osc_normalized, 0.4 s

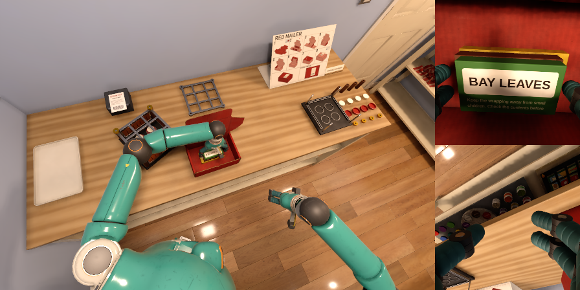R 423 -217 231, 31 8 -95, -26 97 0, 46, tips 0 -32 145, 12 32 147, -12 32 147. L 553 110 56, 0 0 -100, -68 73 0, 111, tips 0 65 145, 12 -63 147, -12 -63 147. Base. Camera 191 20 974, 40 8 -91, 38 -92 8

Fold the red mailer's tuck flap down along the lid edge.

[0.000, 0.000, 0.000, 0.000, 0.000, 0.000, 0.27, 0.000, 0.000, 0.000, 0.000, 0.000, 0.000, 0.000, 0.000, 0.000, -0.080, 0.033, 0.384, 0.004, -0.041, -0.111, -0.41, 0.000, -0.094, 0.000, 0.000, 0.078, 0.001, 0.000, 0.078, 0.001, 0.000, 0.000, 0.000]
